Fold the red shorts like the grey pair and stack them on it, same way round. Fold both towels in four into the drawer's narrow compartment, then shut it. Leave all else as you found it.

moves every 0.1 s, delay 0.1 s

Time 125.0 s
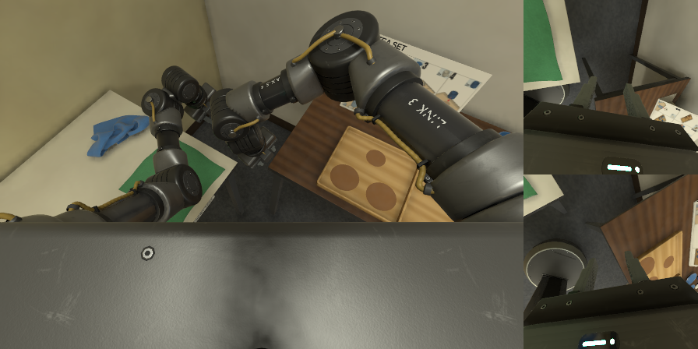C566 R504660341526593526565463566049e534561330 L460660382526593527564462567049e449621297 E500566

R498501501 L498501501 B509500534
B513500544
R498501502 B516501553
R499499500500499500500 L498500500 B518501561
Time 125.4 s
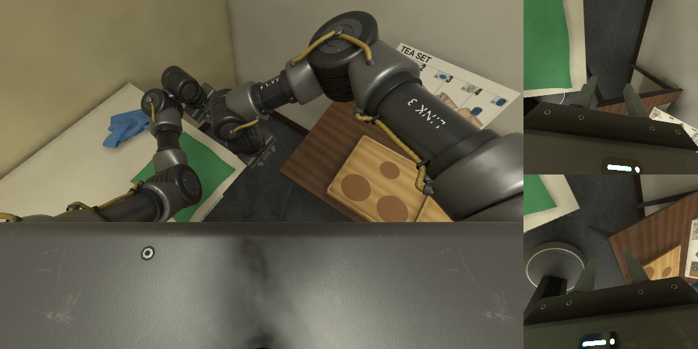C566 R504660340526593526565463566049e535561328 L460660382526593527564462567049e450621297 E500566

B519501568
R499499499 B522501574
B524502580
L499500500 B525502584
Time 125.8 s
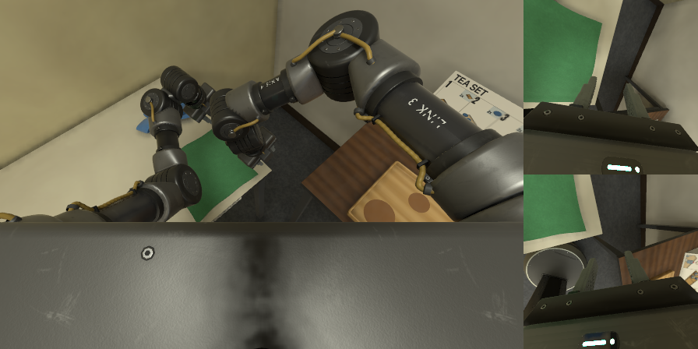C566 R504660341526593527564463567049e537561328 L460660382526593527564462567049e451621298 E500566

B524502583
B525502584
B525502583
B525502582
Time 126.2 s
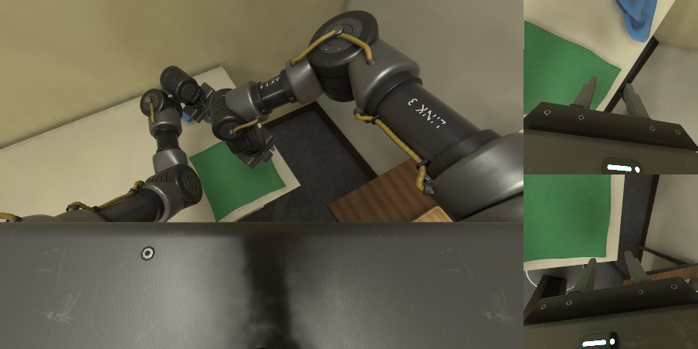C566 R504660340526593527564463567049e537561328 L460660381526593527564462567049e452621297 E500566

B523502578
B521502574
L500500500 B519502566
B517501557
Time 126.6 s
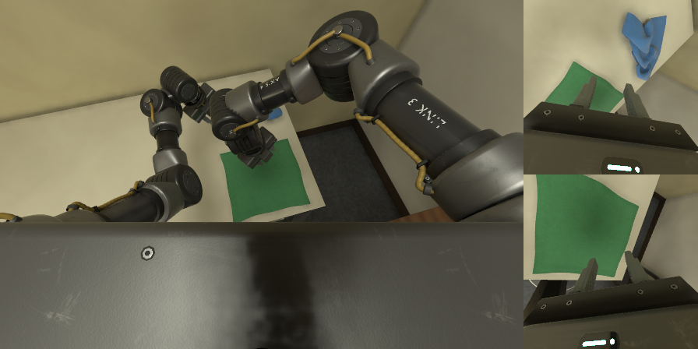C566 R504660340526593526564463567049e536561328 L460660381526593527564462567049e451621296 E500566

B515501548
L502499499 B512501540
R502500500 B509501530
L502500500 B505501519
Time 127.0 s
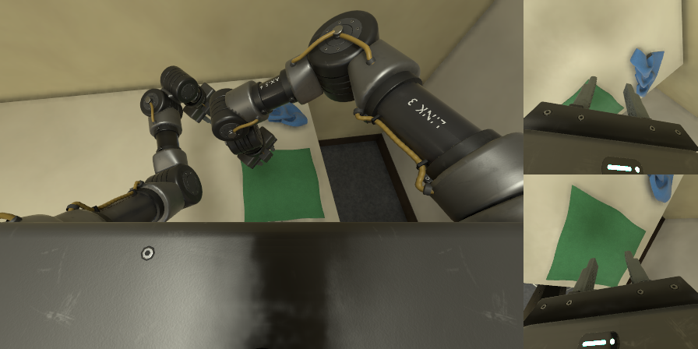C566 R504660340526593527564463567049e535561329 L460660382526593527564462567049e450621297 E500566

hold
R502499498 L502499499
hold
hold
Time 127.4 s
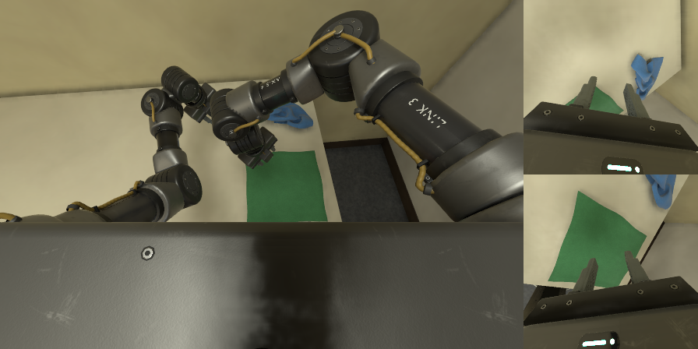C566 R504660341526593527564463567049e534561330 L460660382526593527564462567049e449621297 E500566

hold
hold
R505505499499497500500 L504505493499497500500 B500500500
R512509498497494501503 L509509486497494501503
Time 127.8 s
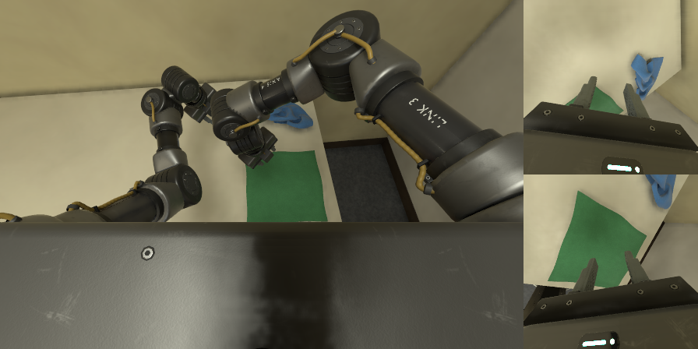C566 R504660340526593527564463567049e534561330 L460660382526593527564462567049e449621297 E500566

R519514497496491502500 L514514479496491502500
R521515497495489502500 L515514478495489502500
R522518497495488502500 L516518475495488502500
R522519497494487502500 L516519474494488502500
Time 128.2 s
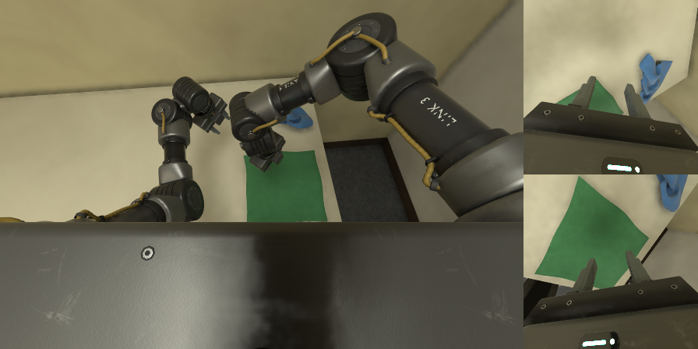C566 R511665340521595525556468577052e542563332 L465666374521595525556468577052e450625290 E500566

R523521497494487502500 L517521471494487502500
R525521497494486502503 L518521470494486502503
R527522497494486503500e541513501 L519522468494485502500
R528522497493485503500e543514499 L520522468493485502504
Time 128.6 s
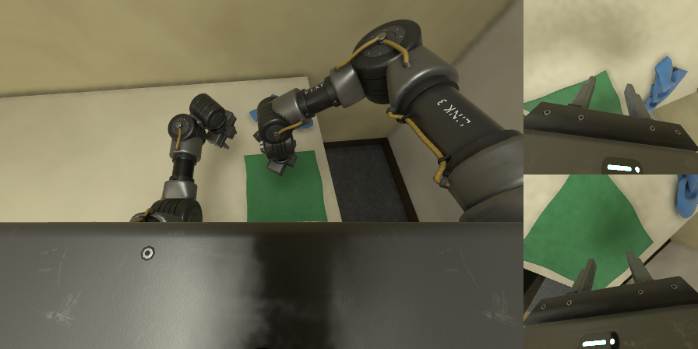C566 R520674339514597520541476588055e554566334 L472674363514597520542476588053e450630281 E500566

R528523496493485503500e543517496 L520523468493485502500
R527523497493485502500e542519493 L520523468493485502500
R526522497493485502500e538517492 L519523468493486502500
R525521497494486503503e535515491 L519521469494486502500
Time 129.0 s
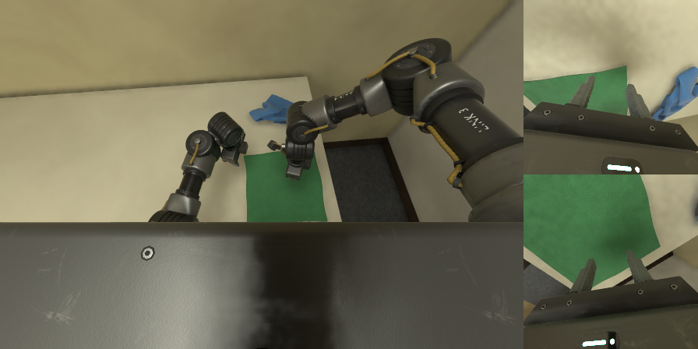C566 R531683337508599513523486596055e570573333 L480683350507599513523485596056e448633274 E500566

R525520497494486503500e531510492 L518521471494486502503
R525520496494487502504e528513490 L517520472494486502500
R522518498495487502500e522511491 L516518474494488502500
R521518498495488502500e520512491 L515517475495489502500
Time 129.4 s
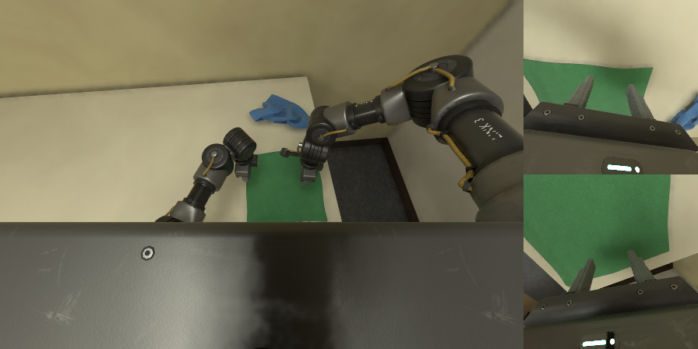C566 R541691336503600506506494600059e582578329 L487691339503600506505494600059e448635270 E500566

R518515498496490502500e515509493 L513515479496490501500
R515512498496492501500 L511513482496492501500
R510507499498495501500 L507507489497495501500
hold
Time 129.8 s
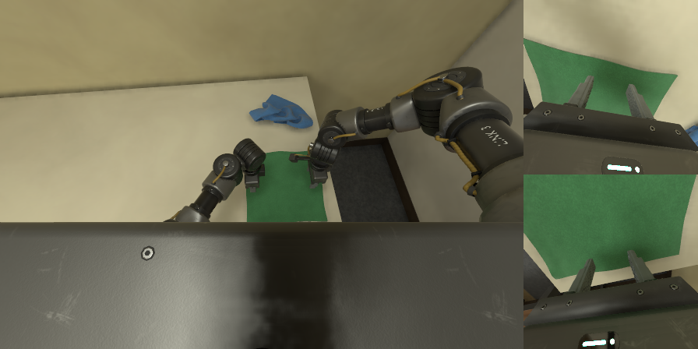C566 R547696336501600500492500600059e589581327 L492696331500600501492499600059e449635267 E500566

L500500500
L500500500
hold
R501504500 L501503499
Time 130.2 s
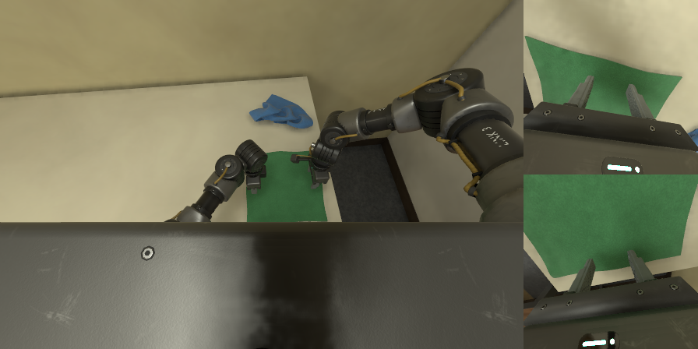C566 R548696336500600500492500600059e590582326 L492697331500600500491500600059e450635267 E500566

R503510499 L502510499
R504516498e502516492 L502516499
R505518498e503519490 L502518499
R505515498 L501514499
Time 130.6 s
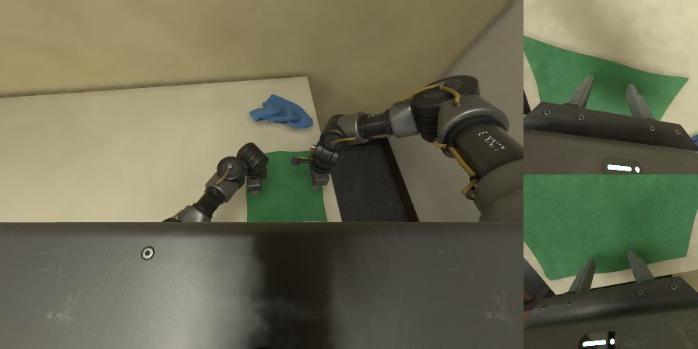C566 R549701335500600500492500600059e590584325 L493701330499600500492500600059e449635268 E500566

L501507499
hold
hold
hold
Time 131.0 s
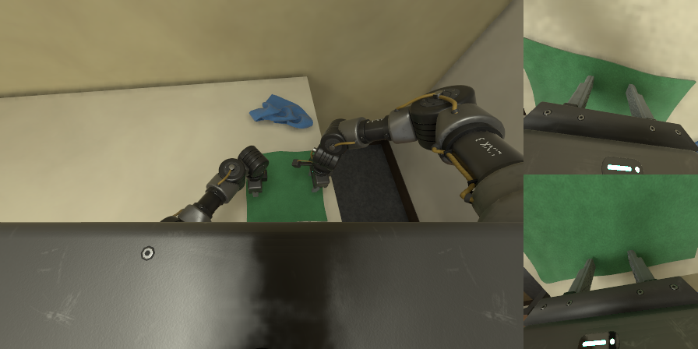C566 R550704335500600500492500600059e590588323 L493704330500600500492500600059e449635269 E500566

L500501500
R500502500 L500503500
R500505500 L500504500
R499506500 L500505500
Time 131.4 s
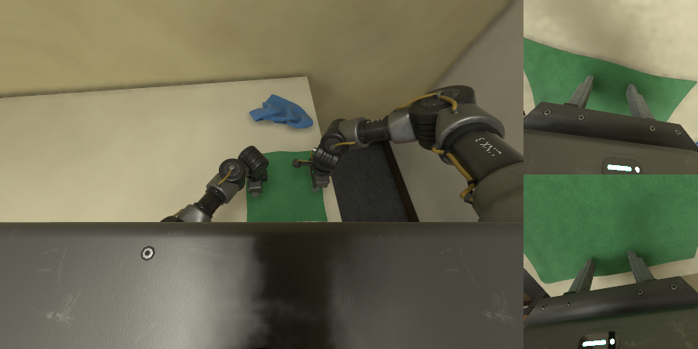C566 R550704335500600500492500600059e590588323 L493704330500600500492500600059e449635269 E500566

R499506500 L500506500
R500506500 L499506500
R501506500 L499506500
R500500500 L500500500
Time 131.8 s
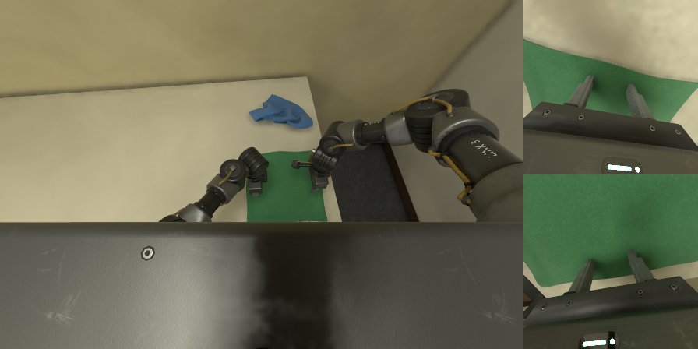C566 R550706335500600500492500600059e589590322 L493706330500600500492500600059e449634270 E500566

hold
hold
hold
hold
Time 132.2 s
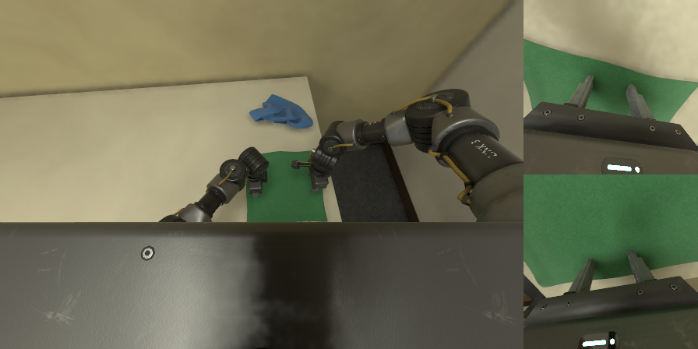C566 R550706335500600500492500600059e589590322 L493706330500600500492500600059e449634269 E500566

hold
hold
R501501500 L499501500
L499502500
